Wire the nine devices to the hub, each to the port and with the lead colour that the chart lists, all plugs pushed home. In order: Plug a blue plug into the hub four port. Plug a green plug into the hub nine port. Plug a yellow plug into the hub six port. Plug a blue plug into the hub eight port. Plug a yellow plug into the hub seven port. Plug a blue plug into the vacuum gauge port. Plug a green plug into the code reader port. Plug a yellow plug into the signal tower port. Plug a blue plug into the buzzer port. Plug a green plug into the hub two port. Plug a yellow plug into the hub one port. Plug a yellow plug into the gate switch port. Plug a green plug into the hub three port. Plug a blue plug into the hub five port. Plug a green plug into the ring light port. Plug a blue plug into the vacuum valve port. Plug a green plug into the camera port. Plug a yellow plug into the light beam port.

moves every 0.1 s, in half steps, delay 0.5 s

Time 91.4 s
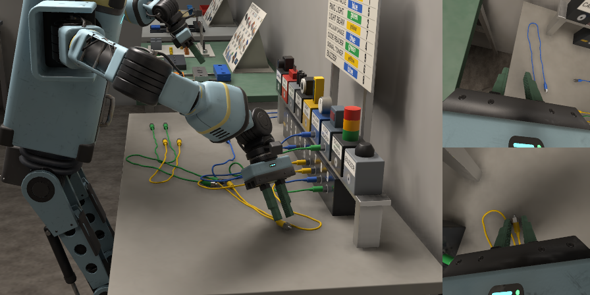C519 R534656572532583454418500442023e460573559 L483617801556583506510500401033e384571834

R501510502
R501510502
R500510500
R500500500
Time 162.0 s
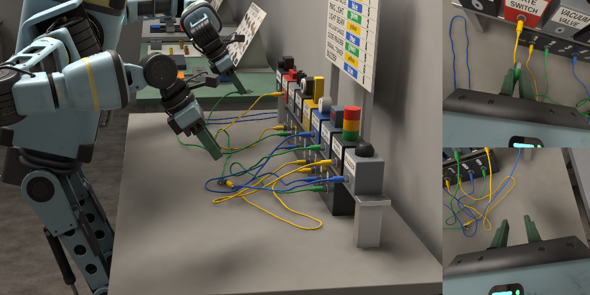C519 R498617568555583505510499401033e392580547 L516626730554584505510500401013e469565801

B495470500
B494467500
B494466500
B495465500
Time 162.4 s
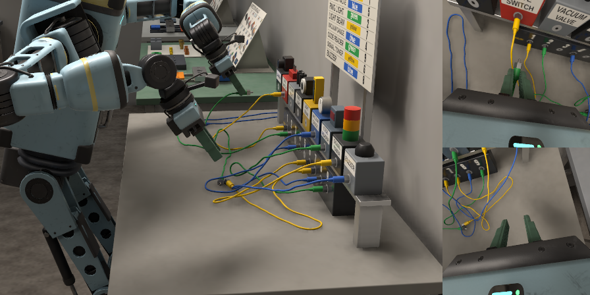C519 R497616565555583505510499401033e392580543 L516626727554584505510500401013e469565797

B495466500
B495467500
B495470500
B496474500
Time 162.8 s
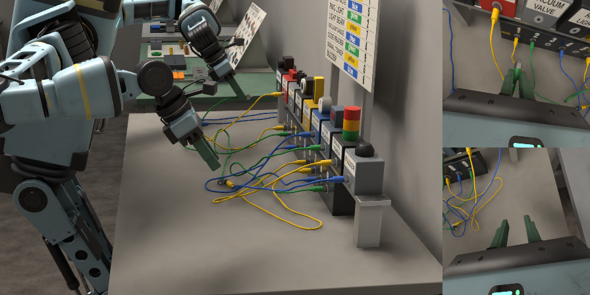C519 R496617551555583505510499401033e391580530 L515626713554584505510500401013e468565784

B496479499
B497485499
L499500503 B499491500
hold
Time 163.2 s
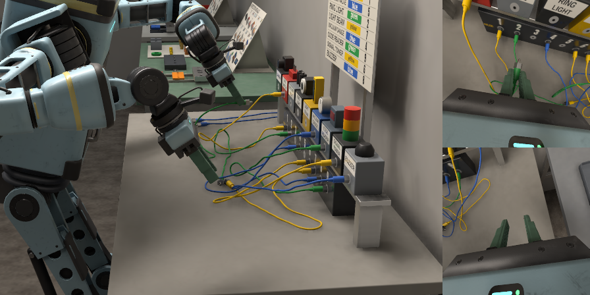C519 R495617536555583505510500401033e390580514 L514626698554584505510500401013e467565769

hold
hold
hold
hold
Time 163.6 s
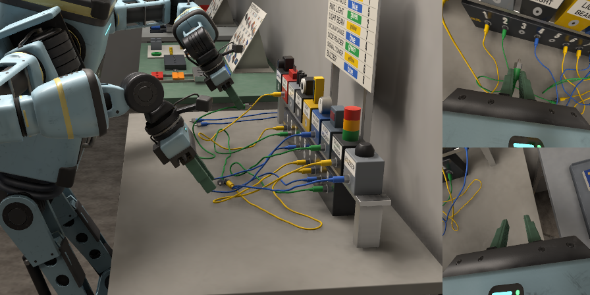C519 R494617526555583505510500400033e389580505 L513626688554584505510500400013e466565759

hold
hold
hold
L513524501
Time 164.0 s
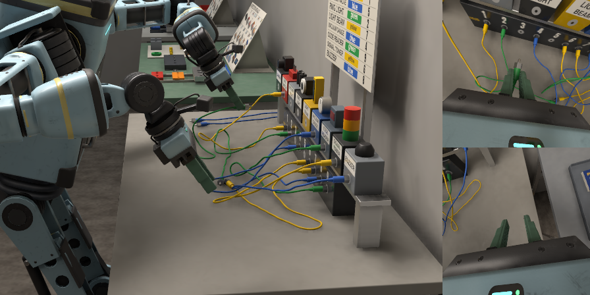C519 R494617526555583505510499401033e389580504 L513626688554584505510500401013e466565758

L531550503
L564564510
L593564512e515532475
L596566510e519530468
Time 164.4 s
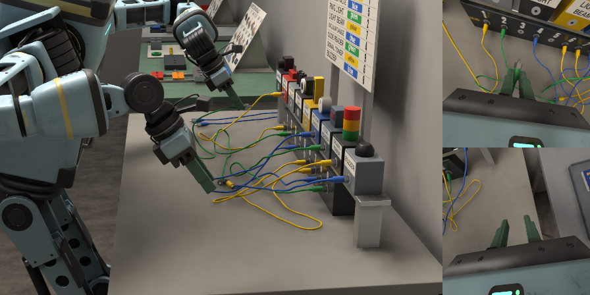C519 R494617525555583505510499401033e389580504 L513626687554584505510500401013e466565758

L585562508499498498500e518532466
L555556506
L527546504
L510528500
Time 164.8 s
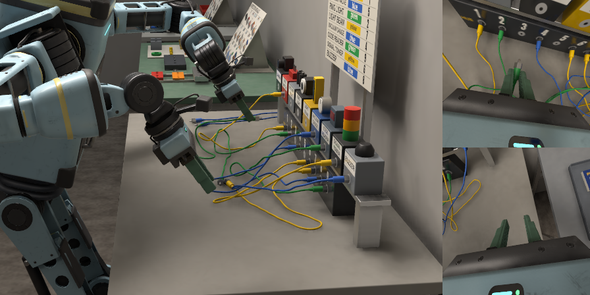C519 R494617525555583505510499401033e389580504 L523637689553585506510500401013e467570756

L502508499
hold
hold
hold
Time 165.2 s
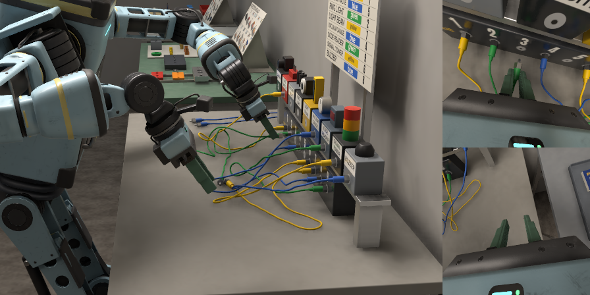C519 R494617525555583505510499400033e389580504 L538650690553584506511500401013e471577750

L511502502
L521502503
L524500503
L523500501
L518500502
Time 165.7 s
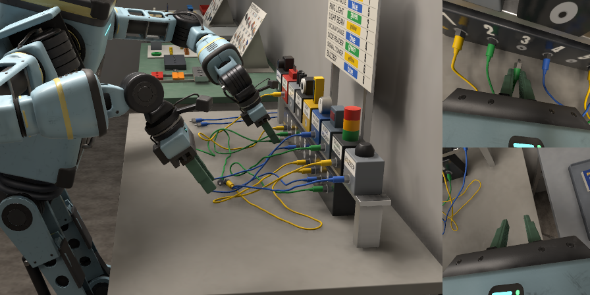C519 R494617525555583505510499401033e389580504 L539652690554584506511500401013e471579749

L514500500
L514498500
L516498502502500499500
hold
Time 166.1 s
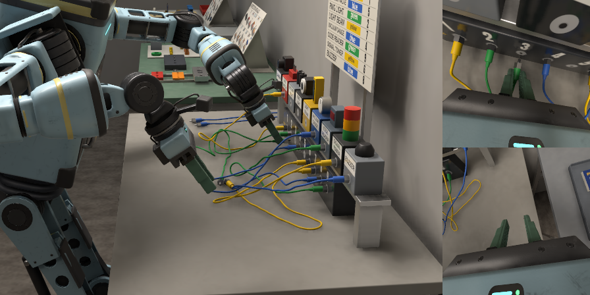C519 R494617525555583505510499400033e389580504 L543653691554584506511500401013e472580747

hold
L508498502
hold
L509498503
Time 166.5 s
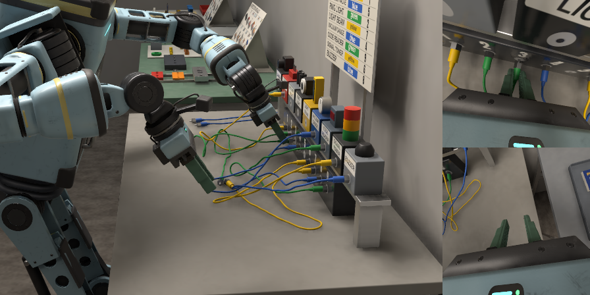C519 R494617525555583505510499401033e389580504 L546653691553584506511500401013e473580746

L514498503
L521498503
L524498503
L527498504
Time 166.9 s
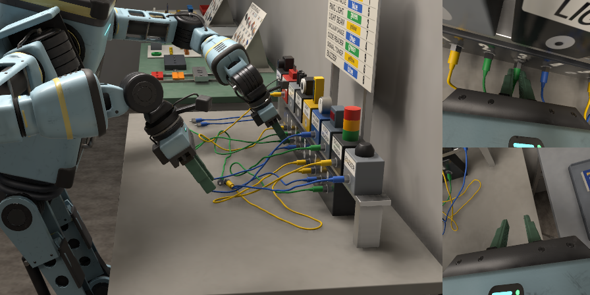C519 R494617525555583505510499401033e389580504 L546653691553585506510501401013e473580745

hold
L518498505
L508500502
L498500501e497494507
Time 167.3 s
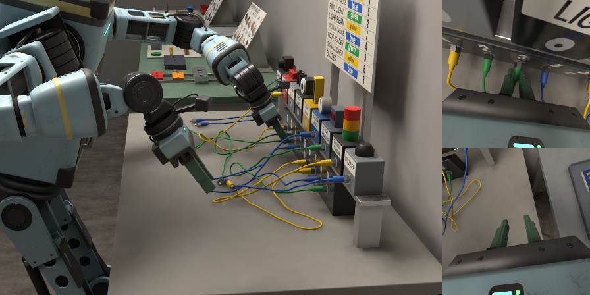C519 R494616525555583505510499401033e389580504 L547653691552585506511500401013e473580745

L496498501
hold
hold
L498498501
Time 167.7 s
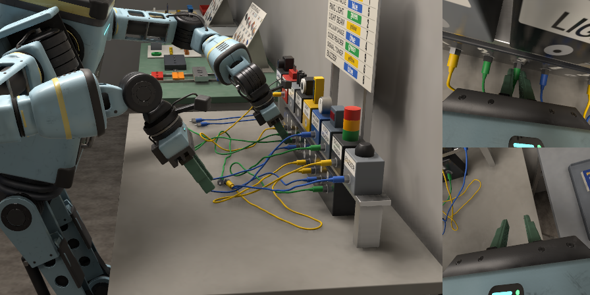C519 R494616525555583505510499401033e389580504 L548653691552585506510501401013e473580744

hold
hold
hold
L497498499500500500513
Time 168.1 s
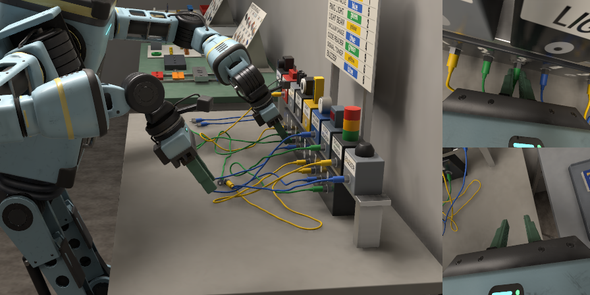C519 R495617525555583505510499400033e389580504 L548653691554584506510500401013e473579745

hold
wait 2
L500500500500500500507
L488484501
L471462500
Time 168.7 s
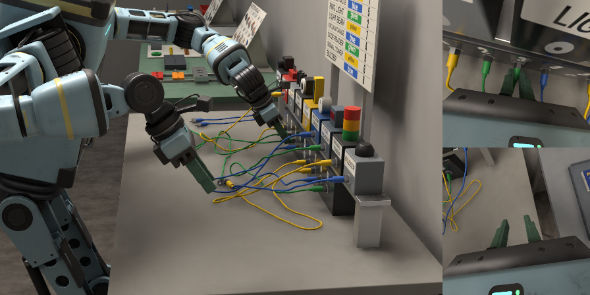C519 R494617525555583505510499401033e389580504 L548653691554584506510500401013e473579745

L452448496
L438450494
L432466503500510500500
L430484514502522499500e467480554
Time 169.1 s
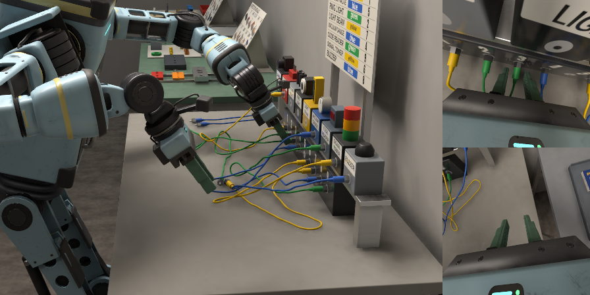C519 R494617525555583505510499401033e389580504 L547652691554584506510500401033e473579745

L423494536502544499500e441478584
L412492555500568500500e407476609
L412494559500572500500e396472604
L425492553500566500500e404466579
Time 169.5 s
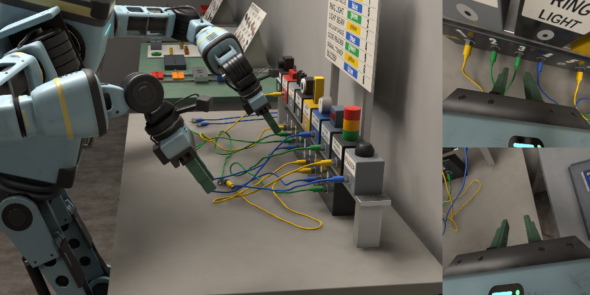C519 R494617525555583505510499401033e389580504 L538643690554584505510500401033e470574751

L436496548500562500500e411472561
L447494543500556500500
L450496541500550500500
L454498539500546500500
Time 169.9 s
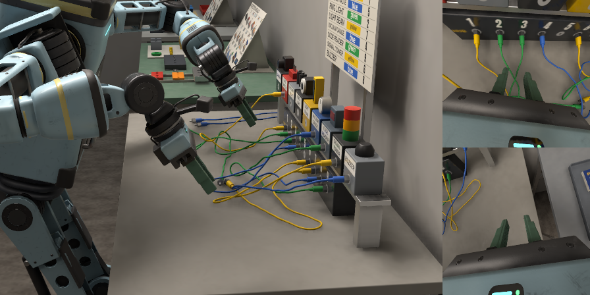C519 R494617525555583505510500401033e389580504 L520640697553584489478501402033e457570769

L458496538500546500500
L463496537500546500500e450514519
L465498538500546500500e455526516
L468500541500546500500e465526512
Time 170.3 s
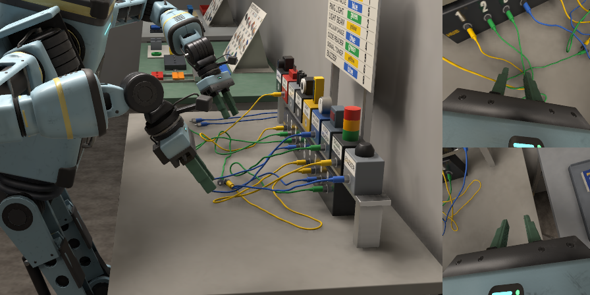C519 R494616525555583505510500401033e389579504 L505639708543584466437501423033e438564783

L471500546500552500500e474524508
L475502553500562500500e494524502
L481502561500568500500e508518497
L491508569500576500500e538512489
